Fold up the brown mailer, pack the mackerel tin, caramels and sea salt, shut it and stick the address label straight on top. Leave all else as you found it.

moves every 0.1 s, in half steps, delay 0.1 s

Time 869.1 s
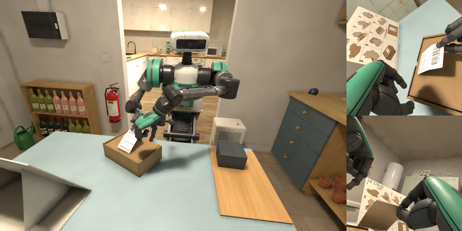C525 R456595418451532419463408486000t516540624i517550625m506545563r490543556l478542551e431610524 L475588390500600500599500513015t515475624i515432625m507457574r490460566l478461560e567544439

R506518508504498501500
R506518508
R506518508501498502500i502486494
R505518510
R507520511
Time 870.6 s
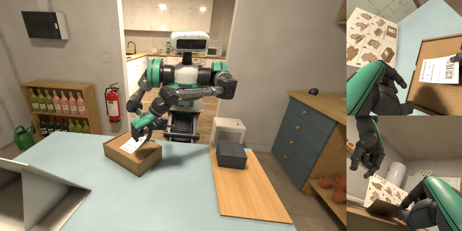C525 R459604423451533420465408483000t515539624i517550625m506545563r490543556l478542551e432611528 L467591394500600500599500513015t515475624i515432625m507457574r490460566l478461560e560545440

R496498499500504500500 L437522531
R496500499 L443528531
R498500499500502500500 L450540529
L461548526
L479532515
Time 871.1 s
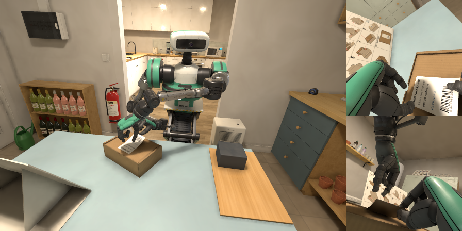C525 R458604422448533421465408484000t515539624i517550625m506545563r490543556l478542551e433611528 L452599402500600500599500513015t515475624i515432625m507457574r490460566l478461560e547549444

L494510505
hold
hold
L500508500
L499516502
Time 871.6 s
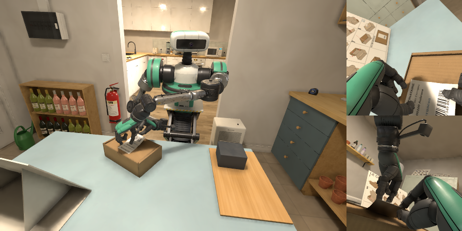C525 R458604422448533421465408484000t515539624i517550625m506545563r490543556l478542551e433611528 L450602403500600500599500514015t515475624i515432625m507457574r490460566l478461560e547551445

L501520504
L503518503
L502516501
L500514500
L499514502
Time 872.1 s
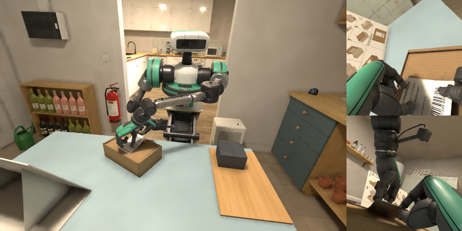C525 R458604422448533421465408484000t515539624i517550625m506545563r490543556l478542551e433611527 L450607403500600500599500514016t515475624i515432625m507457574r490460566l478461560e547553445

L501518502
L500518500t501500501
hold
R500498500 Lt502498500i501502500
Lt501493499i501506499m500500497r500500498l501499498
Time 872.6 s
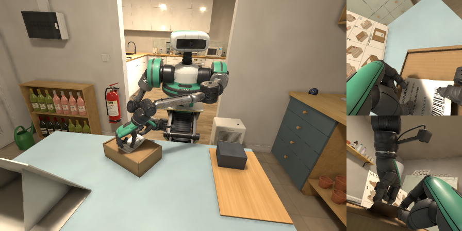C525 R458604422448533421465408484000t515539624i517549625m506545563r490543556l478542551e433611527 L450607403500600500599500514015t514475624i515432625m507457574r490460566l478461560e547553445

Rt498509497i502490496 Lt501491498i501508498r500500497
R500496500t500503499i501497499 Lt502492499i501507499m500500497r500500497l501500497
R500496500t500499500i500501500 Lt501497500i500502500m500500497r500500497l501500497
R498496499t500498500i499501500 Lt501506502i499493502m499500502r500500502l500500502
R498496499t500498500i499502500 Lt501507502m499500502r500500502l500500502
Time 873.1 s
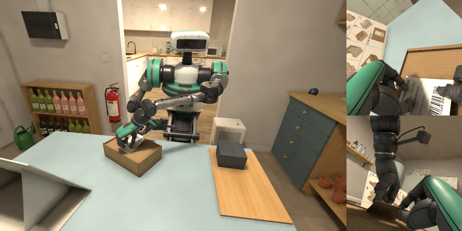C525 R458604422448533421465408484000t515538624i517550625m506545563r490543556l478542551e433611527 L450607403500600500599500514007t514469623i516439624m507457570r490460562l479461556e547553445

Rt500498500i499503500 Lt501508502i499494501
Rt500495500i499508500m500500502r500499501l500499501 Lt502508502i500496501m500500502r500500502l500500501
Rt500491499i499511500m500500504r501497503l500500503 L501500498t502509502i499496501
Rt500491499m500500505r500498506l500499504 Li499497500l500500501
Rt500493500m500497505l501497504 Lt502508501
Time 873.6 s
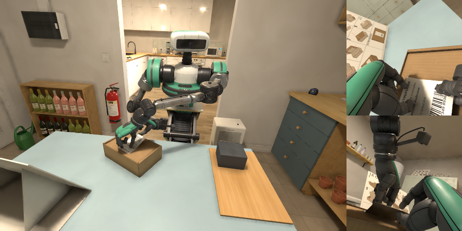C525 R458603422448533421465408484007t515530624i516559625m506545566r490540558l478541553e433611527 L450607403500600500599500513016t515475625i515431626m506457574r490460566l479461559e546553445

Rm500498505r500500503l501498504 L502504501t501504500i500500499
Rm500500505r500500502l501499504 Li500501500
Rr500500502
Rm500500502r500500502 L502506501t500502500
R501500498t499498500m500500501r500500502 L502510501t500501500
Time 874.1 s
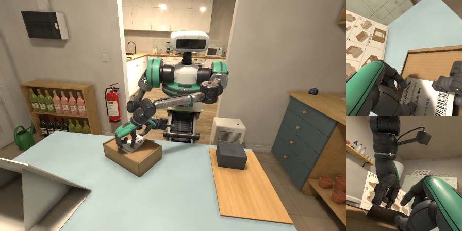C525 R457603422448533421465408484011t515527624i516563625m507544573r490540564l479539559e433611527 L450607403500600500599500514018t515477625i515431625m506457574r490460566l479461560e547553445

Rr500500502 L504514501
R501498498 L504518501t500500501
R501498498t500499501
hold
Lt501501500
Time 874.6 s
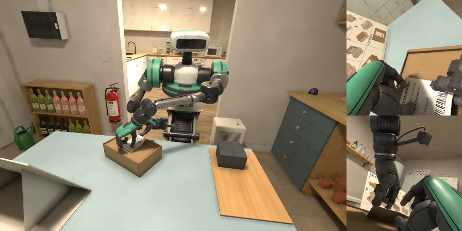C525 R458602422448533421465408484012t514526624i516563625m507543574r490540566l479539559e433611527 L450607404500600500599500514017t515476625i515431626m506457574r490460566l479461560e547553445

Rt501501500 Lt501501500i500502500
hold
Rt502501500
Rt502502500 Lt502499500i501502499
hold
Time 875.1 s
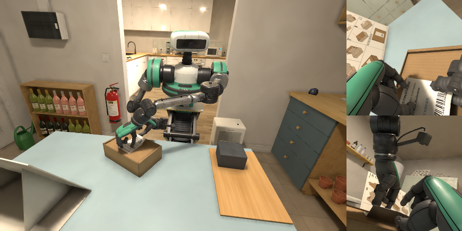C525 R458602422448533421465408484011t514527625i516563625m507543574r490540566l479539559e433611527 L450607404500600500599500514017t515476624i515431626m506457574r490460566l479461560e547553445

hold
R499500498t500502500 Li500501500
R497502497t499502500 L500518500
Lt501499501
hold
